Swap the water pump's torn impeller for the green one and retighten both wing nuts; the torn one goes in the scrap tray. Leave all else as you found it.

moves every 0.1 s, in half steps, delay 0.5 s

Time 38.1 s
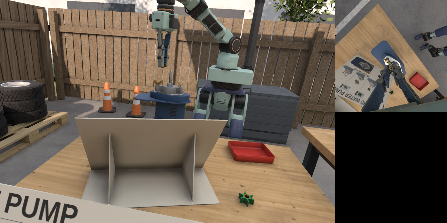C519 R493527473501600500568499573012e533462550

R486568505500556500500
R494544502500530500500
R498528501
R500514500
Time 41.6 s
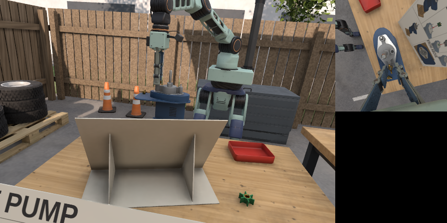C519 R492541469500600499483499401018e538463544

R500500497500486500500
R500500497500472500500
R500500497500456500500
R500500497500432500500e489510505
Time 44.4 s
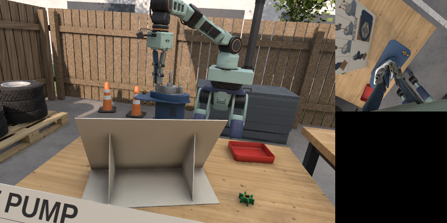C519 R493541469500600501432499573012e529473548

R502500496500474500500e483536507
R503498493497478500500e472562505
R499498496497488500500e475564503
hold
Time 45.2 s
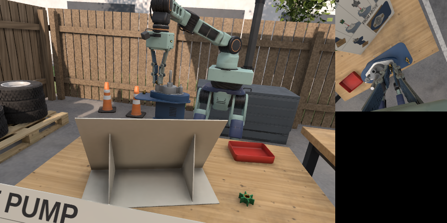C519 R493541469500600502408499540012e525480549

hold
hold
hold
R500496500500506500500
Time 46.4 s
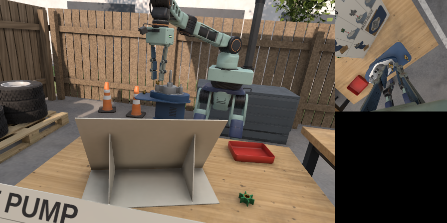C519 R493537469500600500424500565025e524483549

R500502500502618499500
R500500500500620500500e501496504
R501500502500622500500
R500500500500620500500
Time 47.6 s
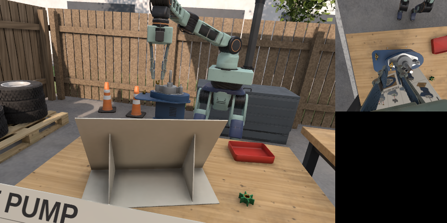C519 R492536469500600500598500481025e526479549

R500500500500622500500
R500500500500620500500e502494503
R500500500500620500500
R498500501500620500500
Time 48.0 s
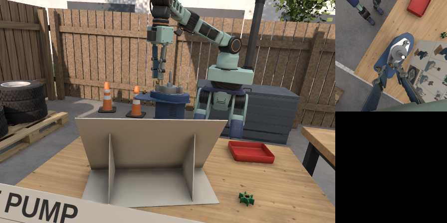C519 R493536469500600501547501412025e526478549

R500500500498618501500e498494504
R500500500498620501500
R500500500500620500500
R502500499500604500500e503494498
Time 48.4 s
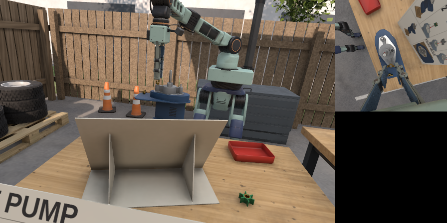C519 R493536469500600501470501405025e527477549

R502502499500568500500
R498502501500538500500
R500502500500526500500
R502504499500522500500
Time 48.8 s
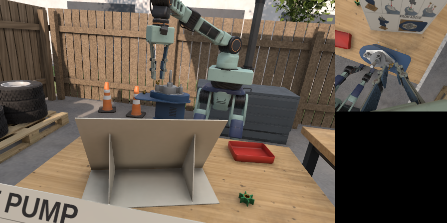C519 R492536469500600500403500474025e528475549

R502504499500522500500e517474493
R503506500502522499500e537452486
R501508502500524500500
R498520501500526500500
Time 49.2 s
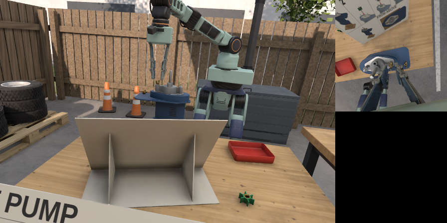C519 R492537469500600500400500510025e528475549

R497524502500522500500
R496512501498512501500
hold
hold
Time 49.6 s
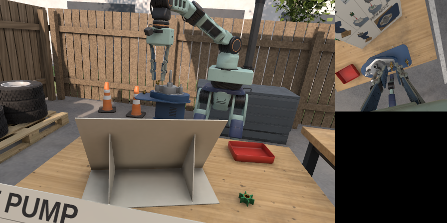C519 R493538469500600501404500529025e534467546

hold
R500500500500500500475
hold
hold
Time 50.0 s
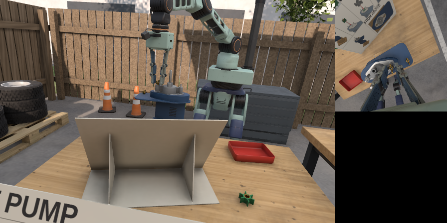C519 R492541469500600500408500539025e539463543

R500500500
hold
hold
R500500500500482500500
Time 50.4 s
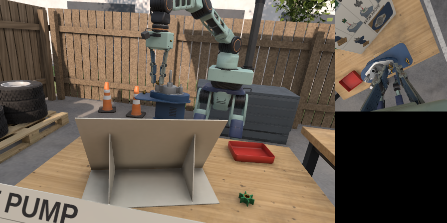C519 R492541469500600500408500539018e539462543

R500500500500436500500
R500500500500398500500
R500500500500384500500
R500500500500380500500
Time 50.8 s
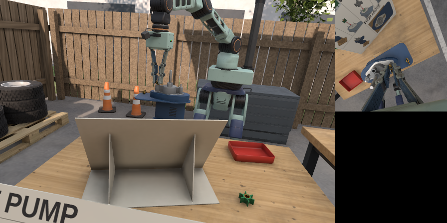C519 R493541469500600500408500539012e539462543

R500500500500380500500
R500500500500382500500
R500500500500380500500e484512509
R500500500500380500500
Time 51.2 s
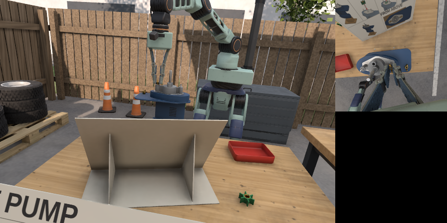C519 R493541469500600500401500487012e538463544

R500500500499380498500
R500500500499380498500
R500500500500380500500
R500500500500380500500e487512506
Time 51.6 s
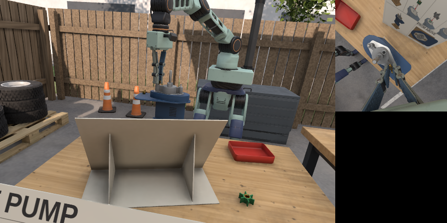C519 R493541469500600500458500409012e536465545

R500500500500382500500
R500500500500380500500
R499500498500380500500
R499498498500378500500e488516504
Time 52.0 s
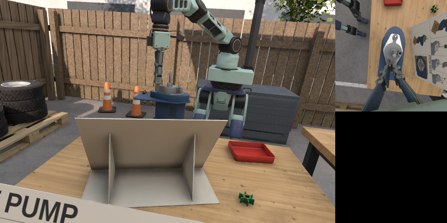C519 R493541469500600500545500411012e533466547

R499498498500380500500
R500498500500382500500
R500498500499380498500
R500498500499380498500
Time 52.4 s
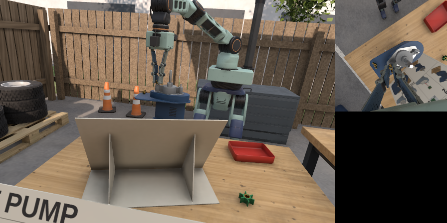C519 R493541469500600500598500478012e531469548

R500498500500380500500e492514503
R500498500500378500500
R500498500500380500500
R500498500500380500500
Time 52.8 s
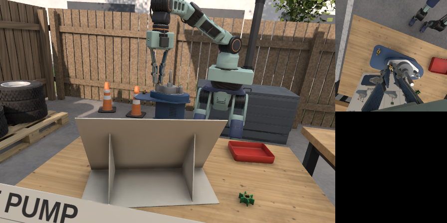C519 R493541469500600500585500553012e530471549

R500498500500380500500e492512503
R500498500499380498500
R500498500499380498500
R500498500498400501500
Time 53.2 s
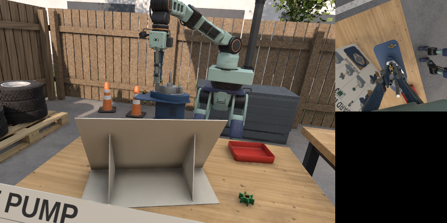C519 R493541469500600500500500600012e528473549

R500498500498446501500
hold
hold
R500498500500500500513
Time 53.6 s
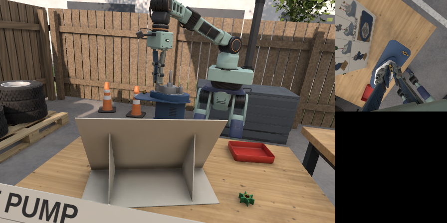C519 R493541469500600501422500563012e527476549

hold
hold
hold
hold
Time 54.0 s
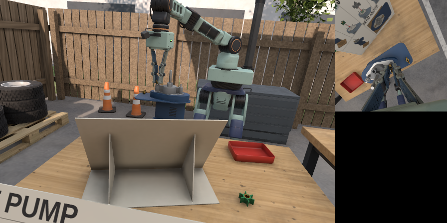C519 R493541469500600500409500542012e526475550

R500490500500512500500e499504498
R500476500500530500500
R500474500500556500500
R500482500500578500500
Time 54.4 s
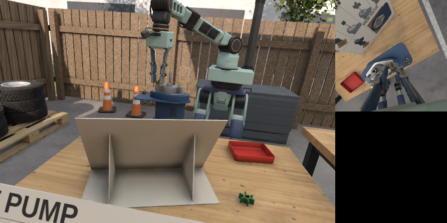C519 R493541469500600500409500542025e527475550

R500492500500598500500
R500498500500612500500
R502500499500618500500e503498498
R500500497500620500500
